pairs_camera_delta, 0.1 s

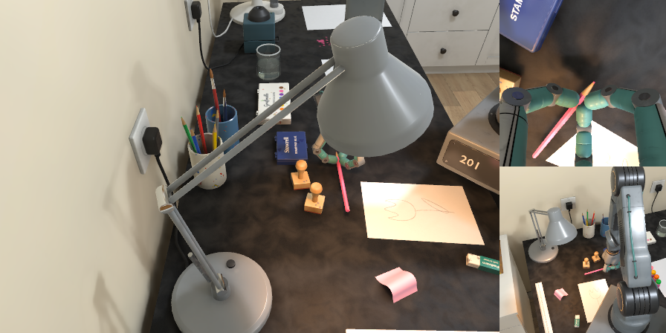R 199 -9 864, 3 72 70, 100 -4 0, 5, tips 0 -13 132, 9 6 131, -5 5 132. Camera 624, -5 -72 -69

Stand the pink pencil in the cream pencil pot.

position x=-33 y=-37 z=-25 rotation rx=+2.0 ry=-10.4 rz=+0.6 grip=-5 thumb thumb_x=+0 thumb_y=+3 thumb_z=-1 index index_x=-1 index_y=-1 index_z=-1 middle middle_x=+2 middle_y=-3 middle_z=-2
